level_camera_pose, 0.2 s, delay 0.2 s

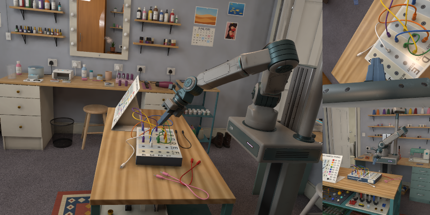R 36 399 1083, -55 83 11, 62 32 71, 0. Base. Camera 1393, 3 29 96, 100 -9 0
R509600521445583511562532571000 B500500500

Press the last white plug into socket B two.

R504598518450586496581549533000
